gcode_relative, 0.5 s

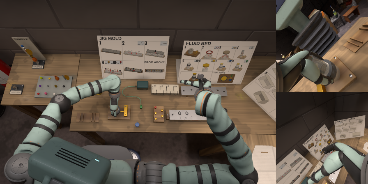R 383 -395 479, 62 50 -60, 32 -86 -39, 81, tips 13 -10 103, 18 89 104, 3 90 105. L 382 -38 71, 0 -1 -100, 100 3 0, 53, tips 14 -8 105, 20 -73 106, 5 -74 105. Base. Camera 43 -186 1187, 38 1 -93, 1 -100 0

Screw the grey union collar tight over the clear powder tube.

T2 G91 G1 X0.3 Y-0.5 Z0.1 A0.3 B0.1 C-58.1 S37.6
T2 M100 (thumb) -0.3 -3.2 -2.1
T2 M100 (index) -0.3 4.8 -1.7
T2 M100 (middle) -0.2 6.1 -2.1
